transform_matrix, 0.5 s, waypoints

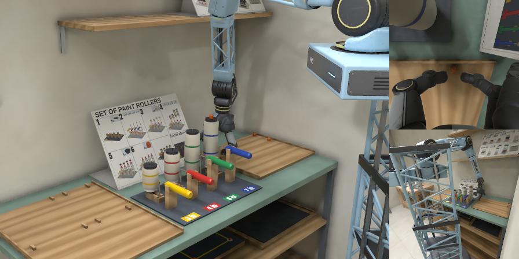R 394 -560 48, 3 -4 -100, 68 -73 5, 26, tips 0 -26 157, 30 123 158, 0 23 160, -30 122 159. Base. Camera 507 1262 750, 0 -95 -32, -100 0 1
matrix: 0.730 0.683 0.034 0.394 0.684 -0.729 -0.038 -0.560 -0.001 0.051 -0.999 0.048; gripper: 0.026; thumb: 0.000 -0.026 0.157; index: 0.030 0.123 0.158; middle: 0.000 0.023 0.160; ring: -0.030 0.122 0.159
base: 0.000 0.000 0.000

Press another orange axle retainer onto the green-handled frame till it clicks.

matrix: 0.730 0.683 0.034 0.392 0.684 -0.729 -0.037 -0.561 -0.001 0.050 -0.999 0.015; thumb: 0.000 -0.026 0.158; index: 0.030 0.125 0.157; middle: 0.000 0.024 0.160; ring: -0.030 0.126 0.155
